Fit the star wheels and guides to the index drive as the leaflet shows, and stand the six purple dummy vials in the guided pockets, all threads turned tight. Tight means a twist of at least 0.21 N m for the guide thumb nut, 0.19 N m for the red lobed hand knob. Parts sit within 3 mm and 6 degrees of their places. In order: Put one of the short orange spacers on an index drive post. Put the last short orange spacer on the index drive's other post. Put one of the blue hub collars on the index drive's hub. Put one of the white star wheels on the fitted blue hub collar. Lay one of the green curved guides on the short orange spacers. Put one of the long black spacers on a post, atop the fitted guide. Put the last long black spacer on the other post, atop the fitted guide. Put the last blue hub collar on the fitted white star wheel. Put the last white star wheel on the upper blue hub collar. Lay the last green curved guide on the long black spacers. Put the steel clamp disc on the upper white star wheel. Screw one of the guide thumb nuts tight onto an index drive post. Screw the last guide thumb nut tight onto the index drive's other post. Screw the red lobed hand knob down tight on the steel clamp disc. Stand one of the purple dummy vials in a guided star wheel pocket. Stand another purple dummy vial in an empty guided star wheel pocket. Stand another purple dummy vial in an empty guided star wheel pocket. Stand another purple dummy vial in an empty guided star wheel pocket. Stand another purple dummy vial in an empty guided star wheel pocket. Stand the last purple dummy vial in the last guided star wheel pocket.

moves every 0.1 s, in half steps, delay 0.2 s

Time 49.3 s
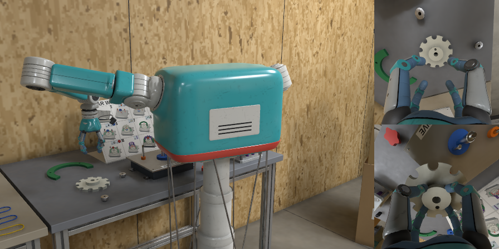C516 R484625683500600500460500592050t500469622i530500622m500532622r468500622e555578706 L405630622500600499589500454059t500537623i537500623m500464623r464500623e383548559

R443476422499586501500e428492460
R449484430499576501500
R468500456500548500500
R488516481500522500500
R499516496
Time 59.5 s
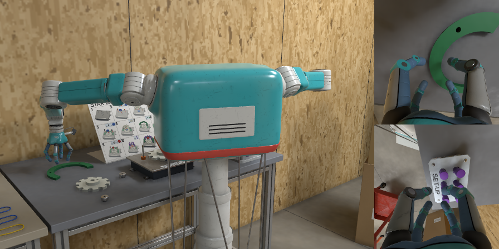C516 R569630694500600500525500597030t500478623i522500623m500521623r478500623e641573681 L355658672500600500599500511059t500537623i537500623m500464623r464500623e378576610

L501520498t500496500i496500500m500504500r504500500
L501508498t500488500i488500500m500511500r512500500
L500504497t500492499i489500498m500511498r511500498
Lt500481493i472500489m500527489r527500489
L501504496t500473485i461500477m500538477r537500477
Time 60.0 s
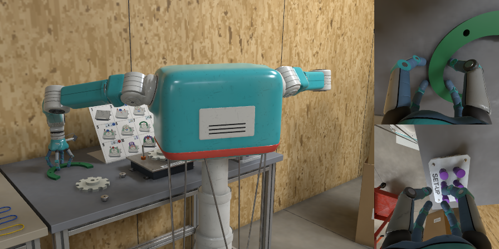C516 R569630694500600500525500597030t500478623i522500623m500521623r478500623e641573681 L356664673500600500599500511047t500530623i532500623m500469623r470500623e379579612

Lt500471483i461500474m500539474r537500474
Lt500474485i462500475r536500476
L501498498m500539475r535500476
L501486498
L504470498
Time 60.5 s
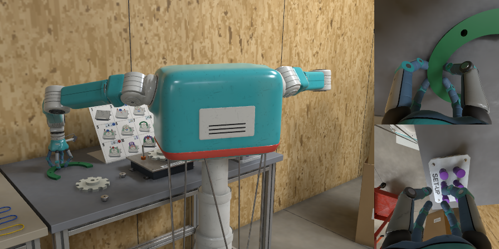C516 R569630694500600500525500597030t500478623i522500623m500521623r478500623e641573681 L356665672500600500599500511036t500523620i527500621m500473621r477500621e379579612

L524452495500502500500e489462484
L546444493500504500500e488452473
L573452488500504500500e489456471
L591462487500506500500
L599466490500506500500
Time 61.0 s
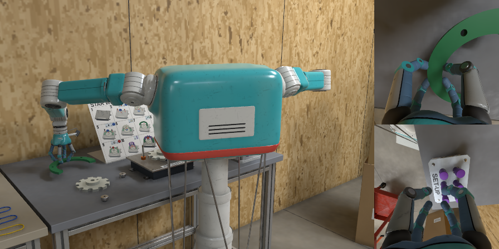C516 R569630694500600500525500597030t500478623i522500623m500521623r478500623e641573681 L363656671500600500600500509036t500523620i527500621m500473621r477500621e377570606

L600466494498506499500
L601468497498506499500
L602468502498506499500
L601468510501506498500
L600468514501508498500
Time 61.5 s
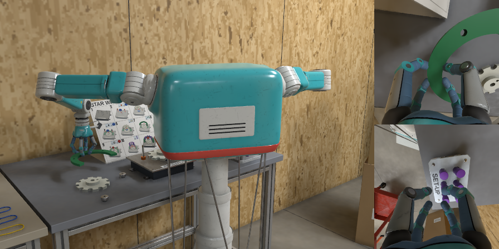C516 R569630694500600500525500597030t500478623i522500623m500521623r478500623e641573681 L390647669499600499600501503036t500523620i527500621m500474621r477500621e376565605

L598468517498508499500
L598468520498506499500
L599468523500506500500e519502560
L597468524500506500500
L599468523498506499500
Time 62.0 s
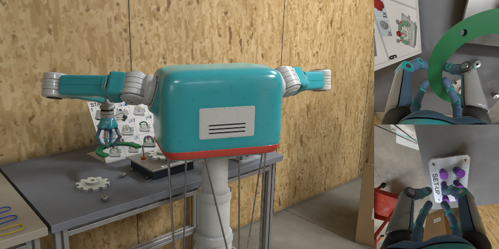C516 R569630694500600500525500597030t500478623i522500623m500521623r478500623e641573681 L417639674500600499600500497036t500522620i527500621m500474621r477500621e380566617

L599468523498506499500
L599468523498506499500
L597468521500506500500
L593472521501506498500
L584480519501506498500
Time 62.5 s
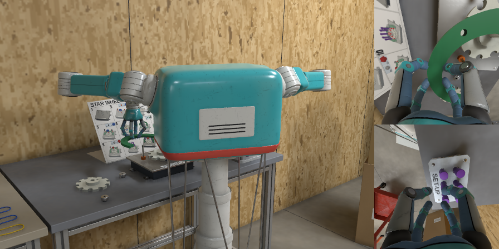C516 R569630694500600500525500597030t500478623i522500623m500521623r478500623e641573681 L444632680500600498600500491036t500522620i527500621m500474621r477500621e390568637

L553500510
L523516503500502500500
L504516498
L501506498
L501500498
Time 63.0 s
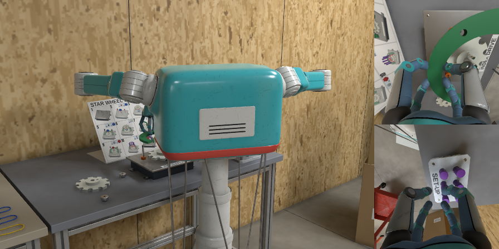C516 R569630694500600500525500597030t500478623i522500623m500521623r478500623e641573681 L458632684500600499599500487036t500522620i527500621m500474621r477500621e398571646

L501500498
hold
hold
hold
L502508497500502500500
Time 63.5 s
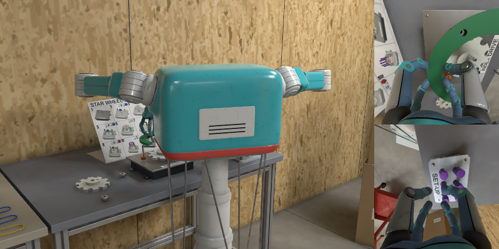C516 R569630694500600500525500597030t500478623i522500623m500521623r478500623e641573681 L459632684500600499599500487036t500522620i527500621m500474621r477500621e398571646

L505520496500506500500
L505524496
L502522497500502500500
L500512497
hold
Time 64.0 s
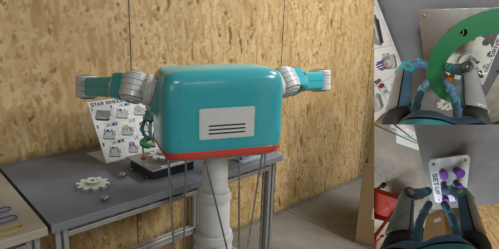C516 R569630694500600500525500597030t500478623i522500623m500521623r478500623e641573681 L459637683500600499599500485036t500522620i527500621m500474621r477500621e399574646

hold
L501510498
L501524498
L501534498
L501538498
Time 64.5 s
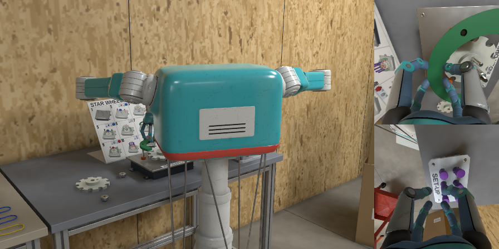C516 R569630694500600500525500597030t500478623i522500623m500521623r478500623e641573681 L459641683500600499599500484036t500522620i527500621m500474621r477500621e399576646

L501532498
L500522497t500477487i462500476m500538476r534500477
L500510497t500484492i470500485m500530485r526500486
L500504497t500498499i489500497m500511497r507500498
Lt500509502i504500501m500495501r492500502
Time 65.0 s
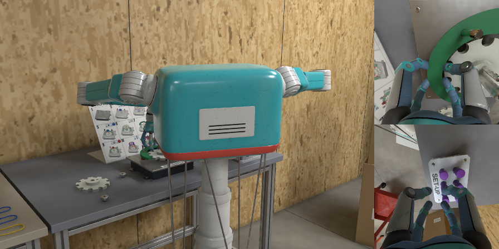C516 R569630694500600500525500597030t500478623i522500623m500521623r478500623e641573681 L459648683500600499599500484036t500523620i527500621m500473621r477500621e400580646

Lt500511503i506500502m500493502r489500503
Lt500511502i507500501m500493501r487500503
Lt500506501m500495501r486500504
R500498500500502500500 L500502497t500506501i502500500m500499500r485500504
R505498514500508500500 L501482498t500505501i499500500r492500502
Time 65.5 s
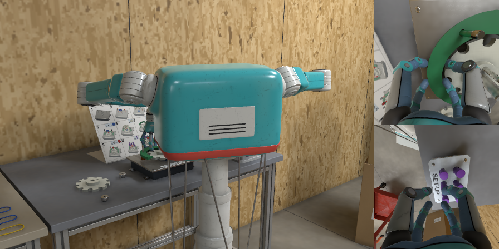C516 R569630694500600500525500597030t500478623i522500623m500521623r478500623e641573681 L459649683500600499599500484052t500532623i534500623m500466623r470500622e400580645

R507500530500518500500 L500462497i499500500m500501500
R511502551500530500500 L487438487500496500500
R514506571500540500500 L468426473500490500500t500504500i505500500m500496500r496500499
R517506583500548500500 L446440456500484500500t500504500i506500500m500494500
R517506589503552500500 L429460441500480500500
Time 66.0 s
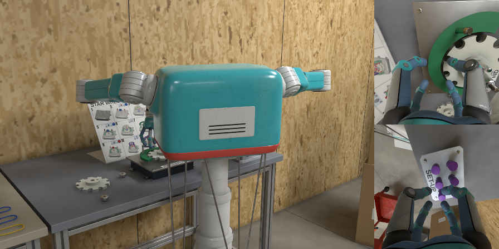C516 R571632705500600499545501589030t500478623i522500623m500521623r478500623e640573682 L456637680500600499599500488058t500537623i534500623m500466623r462500624e396574643

R519506590503552500500 L421470432500478500500e439458412
R517510589500550500500 L420472431500478500500
R516528581500546500500 L420472433500476500500
R514548567503540500500 L420470433500476500500
R510564540503524500500 L421470432499478502500
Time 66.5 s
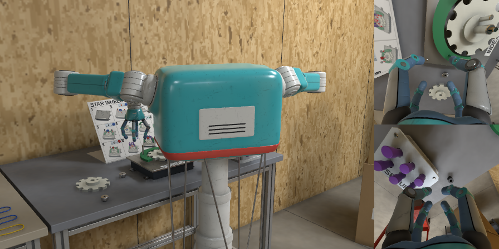C516 R576636730500600499581501559030t500478623i522500623m500521623r478500623e634577686 L435629663500600500600500508066t500540623i539500623m500461623r460500623e380562618

R503568515503510500500 L421472432499478502500
R502554501 L424474434500478500500
R501534498 L431474439500480500500
R500516497 L447478454500484500500
R501506498500500500500 L465486470500490500500
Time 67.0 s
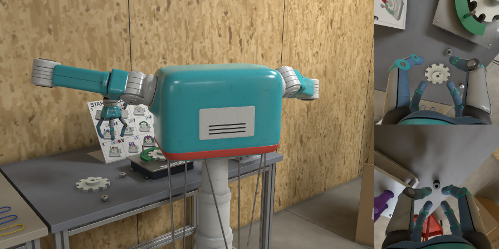C516 R577650735500600500587500549030t500478623i522500623m500521623r478500623e630585687 L416623647500600500596500527066t500540623i539500623m500461623r460500623e377548587

L484492485
R500500500 L495496494499498502500
L500498500
hold
hold
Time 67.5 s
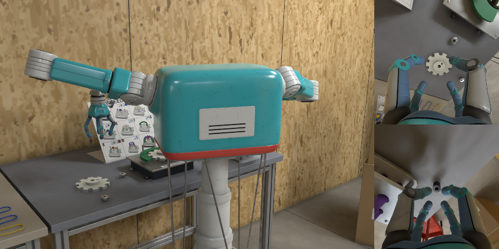C516 R577652735500600500587500549030t500478623i522500623m500521623r478500623e630586687 L410620642500600500594500534066t500540623i539500623m500461623r460500623e378544581

hold
R498508499500494500500
R496520499500490500500e493504502
R496532499500490500500
R497536500500492500500
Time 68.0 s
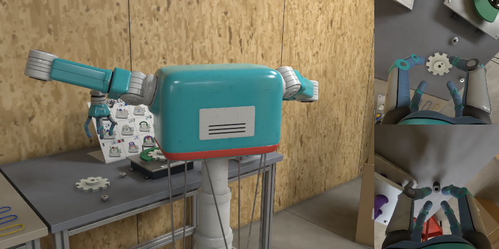C516 R577654735500600500586500551030t500478623i522500623m500521623r478500623e629586687 L410620642500600500594500534066t500540623i539500623m500461623r460500623e378544581

R500532497
R501520498t500504500i496500500m500495500r504500500
R501510498t500505500i495500500r505500500
Rt500505500m500494500r505500500
Rt500505500i495500500m500495500r506500500
